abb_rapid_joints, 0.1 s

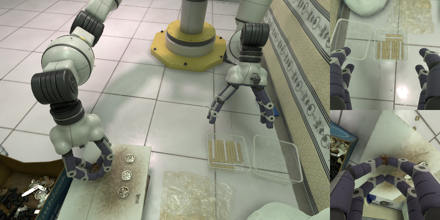R joints 84 18 -34 55 43 -89 -108, 1086 -349 136, 20 13 -97, -55 84 0, 14, tips 29 -19 234, 29 21 234, -29 11 231, -29 -11 231. L joints 41 -9 -13 118 -13 -103 97, 826 199 170, 52 0 -85, 0 -100 0, 202, tips 29 117 235, 29 -117 234, -29 -117 234, -29 117 234. Torso joints 21. Camera 1376 -85 806, -67 -4 -74, -8 100 2
T_ROB_R: MoveAbsJ [84.1,18.1,-33.9,55.1,42.8,-88.8,-107.6], vmax, fine, tool0;
T_ROB_R: g_MoveTo 14.3;
T_ROB_R: Set_thumb [29.5,-19.3,233.9];
T_ROB_R: Set_index [29.5,20.6,234.4];
T_ROB_R: Set_middle [-29.5,11.4,231.3];
T_ROB_R: Set_ring [-29.5,-11.5,231.3];
T_ROB_L: MoveAbsJ [41.4,-9.3,-13.1,118.0,-12.9,-103.4,96.9], vmax, fine, tool0;
T_ROB_L: g_MoveTo 201.7;
T_ROB_L: Set_thumb [29.5,116.8,234.5];
T_ROB_L: Set_index [29.5,-116.9,234.5];
T_ROB_L: Set_middle [-29.5,-116.9,234.5];
T_ROB_L: Set_ring [-29.5,116.9,234.5];
Set_torso [20.6];

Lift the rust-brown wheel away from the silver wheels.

T_ROB_R: MoveAbsJ [84.1,18.4,-33.7,57.0,42.4,-90.1,-105.2], vmax, fine, tool0;
T_ROB_R: g_MoveTo 0.0;
T_ROB_R: Set_thumb [29.5,-10.3,230.9];
T_ROB_R: Set_index [29.5,6.6,229.4];
T_ROB_R: Set_middle [-29.5,6.4,229.3];
T_ROB_R: Set_ring [-29.5,-6.5,229.4];
T_ROB_L: MoveAbsJ [41.4,-9.3,-13.1,118.1,-12.9,-103.4,96.9], vmax, fine, tool0;
